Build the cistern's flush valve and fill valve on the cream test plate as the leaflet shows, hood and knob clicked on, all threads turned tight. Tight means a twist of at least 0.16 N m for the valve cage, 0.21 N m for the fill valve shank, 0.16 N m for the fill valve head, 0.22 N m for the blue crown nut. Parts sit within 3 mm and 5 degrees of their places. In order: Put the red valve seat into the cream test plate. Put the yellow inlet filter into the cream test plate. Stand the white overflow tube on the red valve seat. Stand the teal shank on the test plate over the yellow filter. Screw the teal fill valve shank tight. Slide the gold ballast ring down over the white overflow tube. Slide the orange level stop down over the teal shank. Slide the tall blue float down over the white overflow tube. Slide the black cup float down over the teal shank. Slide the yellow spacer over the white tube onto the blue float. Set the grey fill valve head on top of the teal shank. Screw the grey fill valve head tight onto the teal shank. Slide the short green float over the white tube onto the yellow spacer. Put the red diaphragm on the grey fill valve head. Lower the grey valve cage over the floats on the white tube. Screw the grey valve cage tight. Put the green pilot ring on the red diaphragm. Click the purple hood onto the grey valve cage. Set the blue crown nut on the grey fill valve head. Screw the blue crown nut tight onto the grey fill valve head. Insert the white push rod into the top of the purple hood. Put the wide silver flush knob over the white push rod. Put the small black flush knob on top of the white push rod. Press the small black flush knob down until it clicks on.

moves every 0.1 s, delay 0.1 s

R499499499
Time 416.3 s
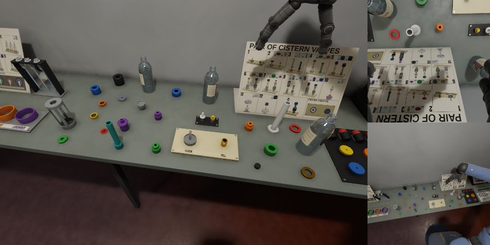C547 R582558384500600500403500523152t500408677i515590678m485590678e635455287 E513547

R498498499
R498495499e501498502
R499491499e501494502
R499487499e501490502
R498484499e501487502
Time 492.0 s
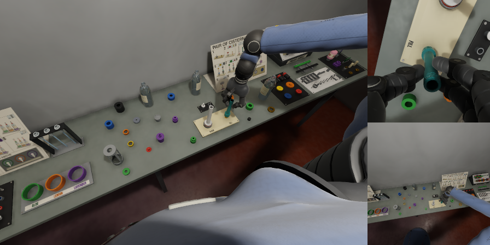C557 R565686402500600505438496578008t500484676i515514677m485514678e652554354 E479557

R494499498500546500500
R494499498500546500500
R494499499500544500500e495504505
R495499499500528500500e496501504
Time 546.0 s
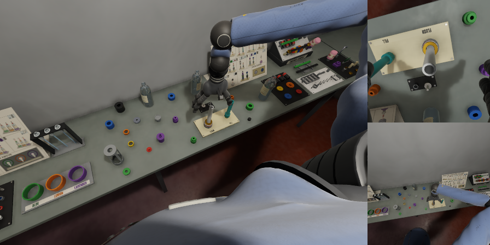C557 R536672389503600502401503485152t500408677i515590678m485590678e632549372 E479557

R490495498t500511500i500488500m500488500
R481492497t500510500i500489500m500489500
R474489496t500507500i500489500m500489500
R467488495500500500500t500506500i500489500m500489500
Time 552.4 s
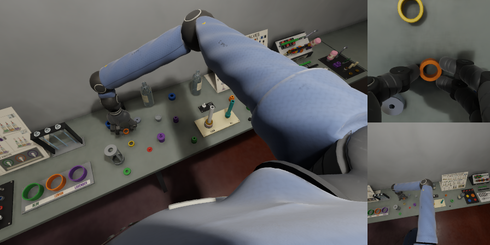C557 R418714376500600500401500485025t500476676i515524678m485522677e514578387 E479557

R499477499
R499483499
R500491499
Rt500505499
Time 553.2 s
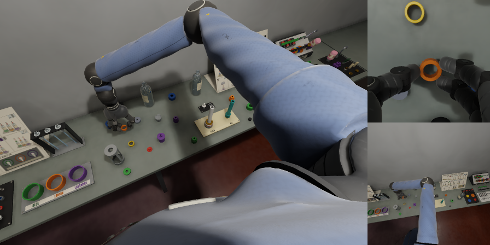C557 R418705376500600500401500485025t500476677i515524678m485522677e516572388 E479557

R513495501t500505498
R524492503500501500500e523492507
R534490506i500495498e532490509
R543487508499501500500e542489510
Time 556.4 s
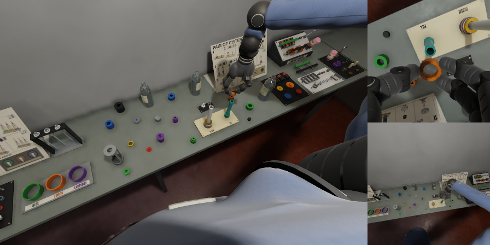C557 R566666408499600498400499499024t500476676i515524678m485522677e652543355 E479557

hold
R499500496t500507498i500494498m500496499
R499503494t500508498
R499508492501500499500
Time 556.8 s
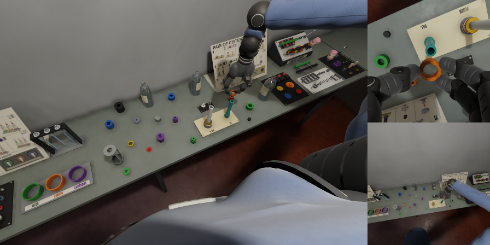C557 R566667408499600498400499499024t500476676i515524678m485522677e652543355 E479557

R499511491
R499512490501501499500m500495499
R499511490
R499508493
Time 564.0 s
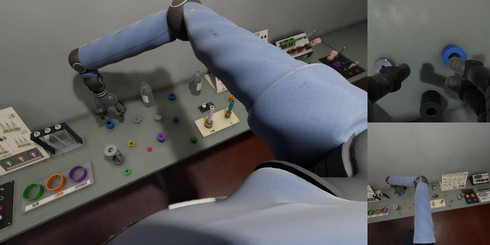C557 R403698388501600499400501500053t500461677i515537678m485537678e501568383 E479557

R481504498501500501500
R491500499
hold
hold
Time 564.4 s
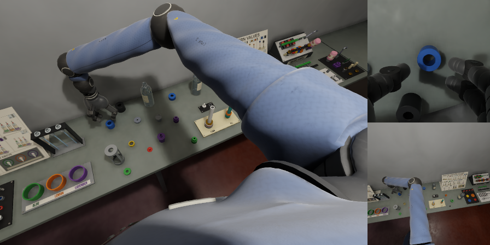C557 R393701388501600500400501499053t500461677i515537678m485537678e492571379 E479557

hold
hold
hold
R500503498
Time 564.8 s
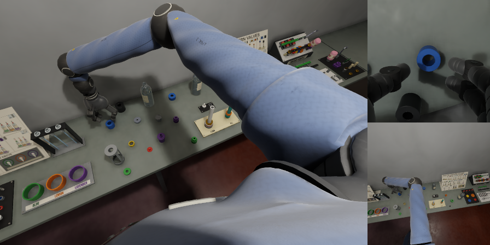C557 R393701388500600500400500499053t500461677i515537678m485537678e492571379 E479557

R500509498
R500517498
R500522498
R500522498
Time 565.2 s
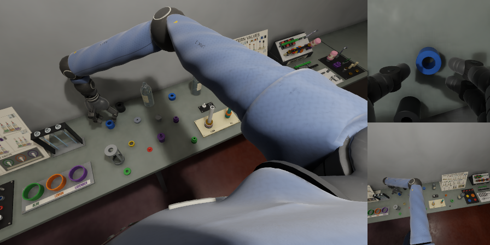C557 R393705388500600500400500499053t500461677i515537678m485537678e491573378 E479557

R500518498
R500512499
R500506498
hold
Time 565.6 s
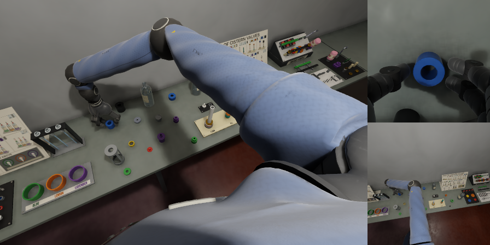C557 R393713387500600500400500499053t500461677i515537678m485537678e490579376 E479557

hold
hold
Rt500506500i500495500m500495500
hold
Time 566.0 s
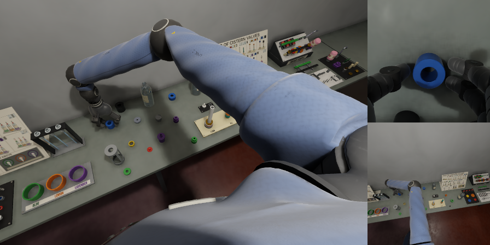C557 R393714387500600500400500499053t500461677i515537678m485537678e490580376 E479557

Rt500506500i500495500m500495500
Rt500506500i500495500m500495500
Rt500506500i500495500m500495500
Rt500506500i500495500m500495500
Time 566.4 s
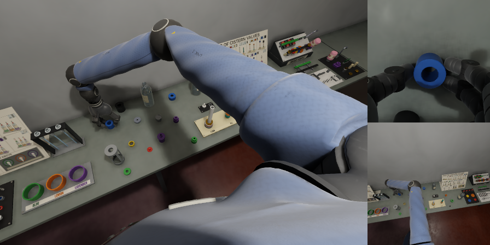C557 R393714387500600500400500499040t500469677i515531678m485531678e490580376 E479557

Rt500500499i500500499m500499500
Rt500504498i500497499m500498499
Rt500507498i500495499m500496499
hold
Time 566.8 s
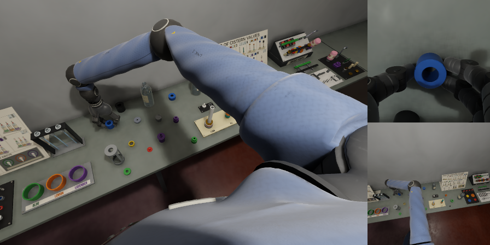C557 R393714387500600500400500499037t500470677i515530678m485529678e490580376 E479557

Rt500506499i500495499
hold
R500497499
R500493499
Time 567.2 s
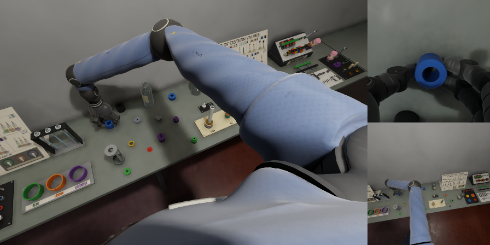C557 R393714387500600500400500499036t500471677i515530678m485529678e490580376 E479557

R500486499e497491501
R500478499
R500475499
R500479498
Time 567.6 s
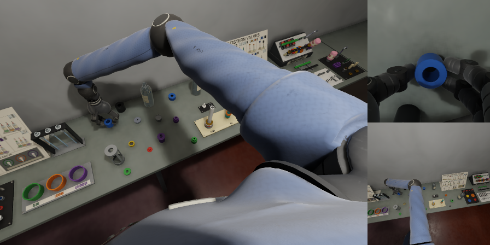C557 R393709387500600500400500499036t500471677i515530678m485529678e491576378 E479557

R499487499
hold
hold
R500499498
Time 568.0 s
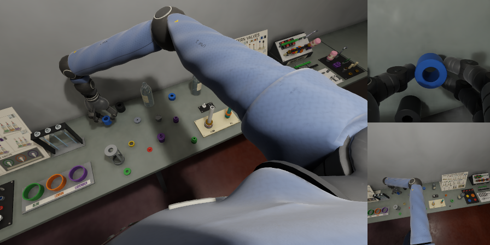C557 R393703387500600500400500499036t500471677i515530678m485529678e492572379 E479557

hold
R503497499
R509496499
R519493499500499500500
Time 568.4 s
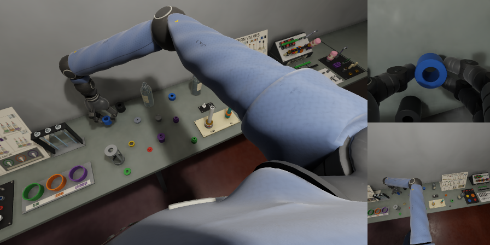C557 R394703387500600500400500499036t500471677i515530678m485529678e492572379 E479557

R532489500e529491515
R543486501500499500500e539488518
R550484501500498500500e547488519
R554482501500498500500e550487518
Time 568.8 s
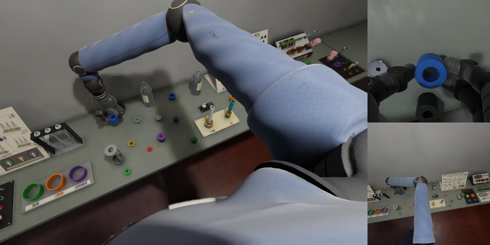C557 R407699388500600501400500498036t500471677i515530678m485529678e506568386 E479557

R554483501499498500500e553487516
R553483500499498499500e549488512
R554483500499498499500e551487510
R553482501499498499500e551486507
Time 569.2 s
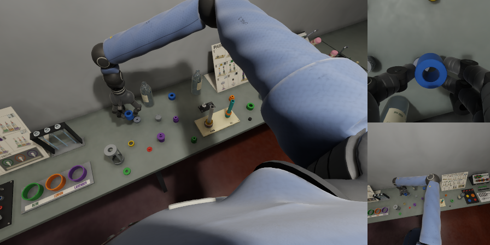C557 R430691389499600501400499495036t500471677i515530678m485529678e529561393 E479557

R555483501499498499500e552487506
R554482501500498499500e554486503
R554484500500498499500e553488501
R553481502499498500500e552485499
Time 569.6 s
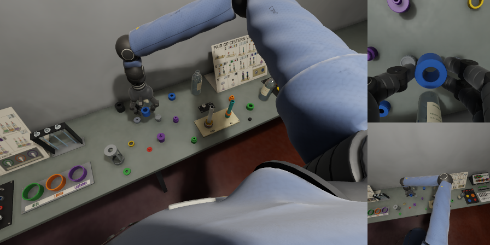C557 R454684389499600501400499491036t500471677i515530678m485529678e553555396 E479557

R554483500499498499500e554488496
R553480502e554487493
R553483501499498499500
R553483501
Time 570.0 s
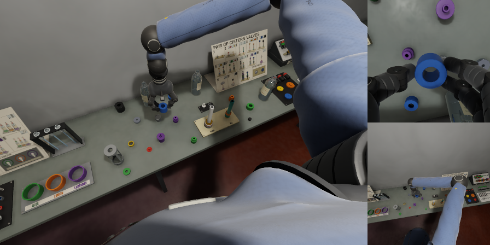C557 R478676391499600501401499489036t500471677i515530678m485529678e577548394 E479557

R553483501500498499500e555489485
R553482501500498500500e552485482
R552482500500498499500
R553482501500498499500
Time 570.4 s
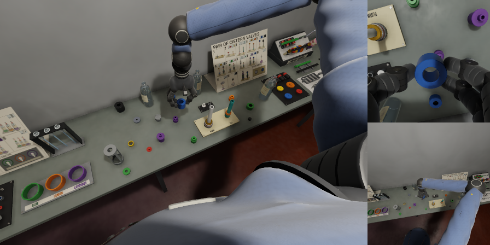C557 R501669392499600501401499486036t500471677i515530678m485529678e601542387 E479557

R553483500
R550483501500498500500e550493472
R545485501
R534488500500499499500
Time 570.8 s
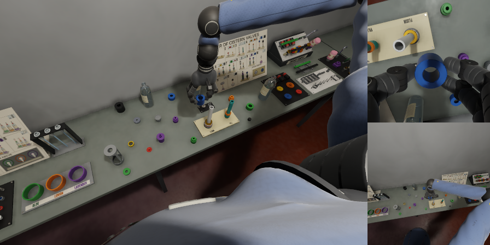C557 R524662393499600501402499483036t500471677i515530678m485529678e625539376 E479557

R522492499
R511495500
hold
hold
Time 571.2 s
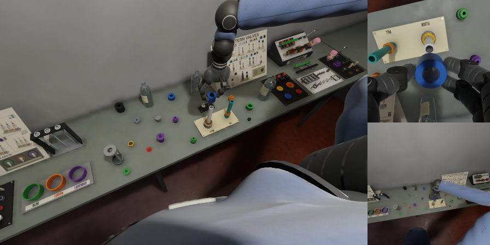C557 R535659394499600501402499482036t500471677i515530678m485529678e634538369 E479557

hold
hold
R500500497t500508498i500493498m500494498
R501503495500499500500t500510497i500491497m500492497
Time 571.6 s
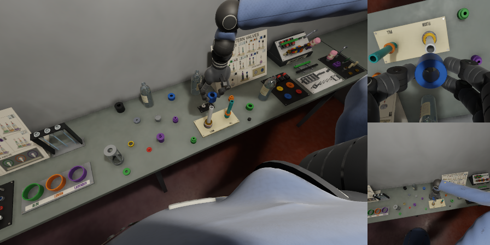C557 R536659394499600501402499482036t500471677i515530678m485529678e635538369 E479557

R501508492m500492498
R501512491i500491498
R500512491499500501500
R500511491
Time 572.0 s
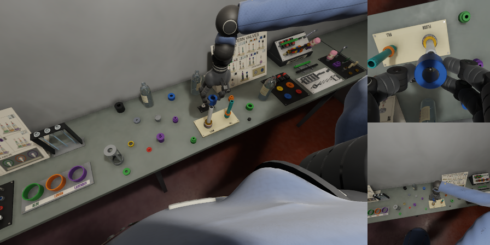C557 R536663391499600501402500481035t500471677i515529678m485528678e635540369 E479557

R501508493
R500504496
hold
R499499498
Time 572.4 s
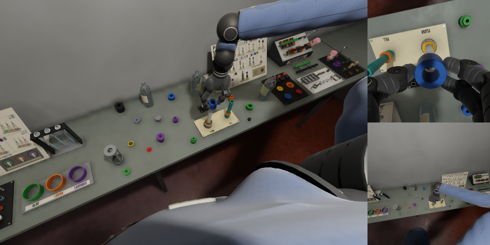C557 R537667389498600500402498481035t500471677i515529678m485528678e636543369 E479557

hold
hold
R499499499
R498500499
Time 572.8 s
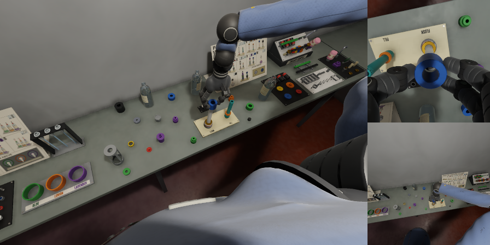C557 R537667389498600500402498481035t500471677i515529678m485528678e636543369 E479557

R498504499501500500500e498499501
R499508499e498501501
R499516498e499509501
R499525498
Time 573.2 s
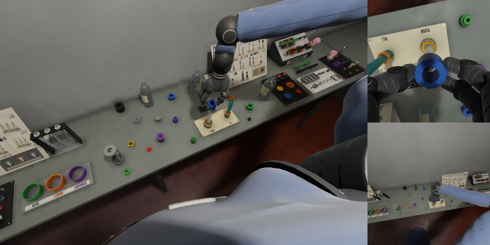C557 R536669389498600500402499481035t500471677i515529678m485528678e635542370 E479557

R500532499
R500536499
R499538499e492517505
R499536498e493517504
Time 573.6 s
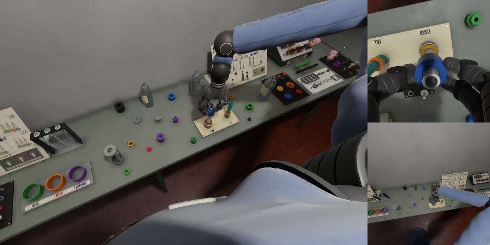C557 R536684389499600500402499481035t500471677i515529678m485528678e632550372 E479557

R500533498e495520502
R500528498e495515502
R500518499e496511501
R500508498e500507499
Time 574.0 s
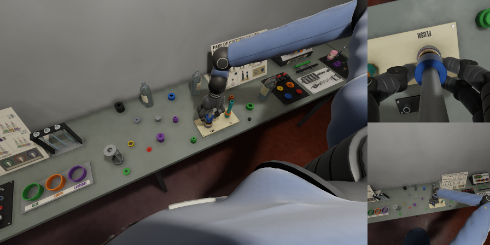C557 R536699389499600500402499481035t500471677i515529678m485528678e628556374 E479557

hold
hold
hold
Rt500507498i500493498m500494498
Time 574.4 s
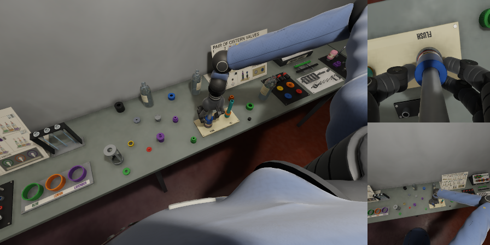C557 R536701389498600500402499481035t500472677i515529678m485528678e628558374 E479557

Rt500503500i500498500m500498500
Rt500499500i500501500m500501500
R499499499t500498500i500502500m500502500
Rt500497500i500503500m500503500
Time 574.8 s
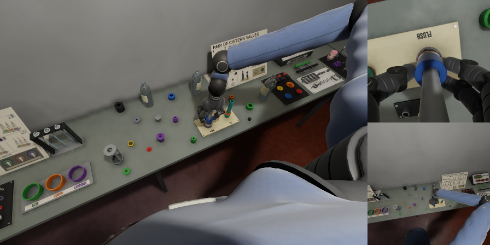C557 R536701389499600500402499481036t500471677i515530678m485529678e628558374 E479557

Rt500496500i500504500m500504500
Rt500492500i500507500m500507500
Ri500504500
hold
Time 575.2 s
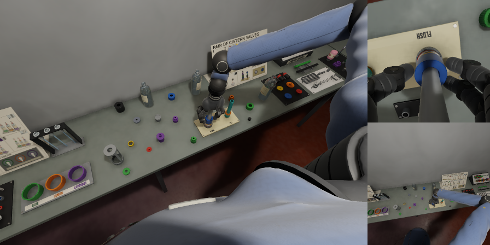C557 R536701389498600500402498481046t500465677i515535678m485534678e628558374 E479557

Rm500501500
hold
hold
R500493499t500496500i500505500m500505500
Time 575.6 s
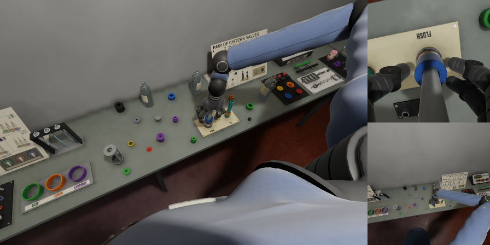C557 R536701389498600500402498481053t500461677i515537678m485537678e628558374 E479557

R500486499
R499476499
R499466498
R499457498
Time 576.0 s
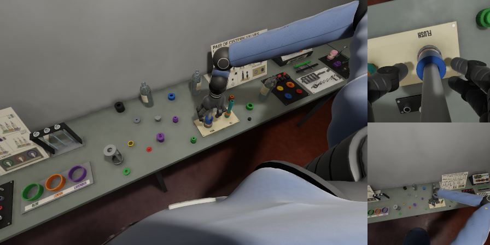C557 R536696389498600501402498481061t500458677i515541678m485541678e630555373 E479557

R498452499e507477496
R494452500
R487454502
R475465504500499499500
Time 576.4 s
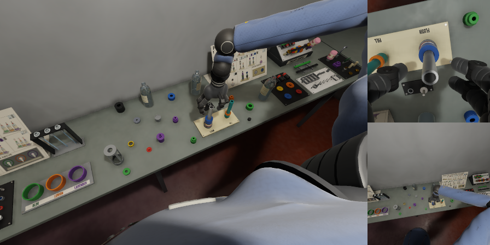C557 R536677389498600501402498481062t500457677i515542678m485542678e633547371 E479557

R464476507501498499500e470486519
R452488510501498499500e456492526
R444498511501498500500e448497528
R441505511502497500500
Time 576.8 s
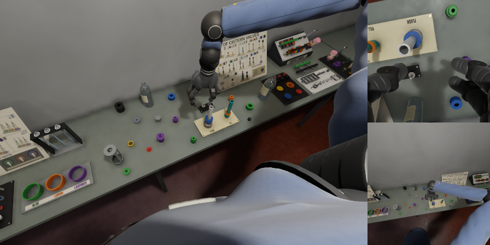C557 R521666393499600502402499479062t500457677i515542678m485542678e621540378 E479557

R441508511502497500500
R441509510502497501500
R441508511502497501500e447508517
R442509511502497501500e443506515
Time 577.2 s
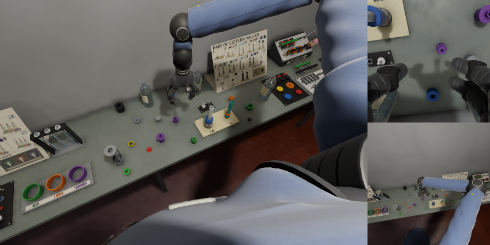C557 R496670398499600504403500475062t500457677i515542678m485542678e596543389 E479557

R441508512503497501500
R441507512503497501500
R441510511502497501500
R441509511502497501500e446510505
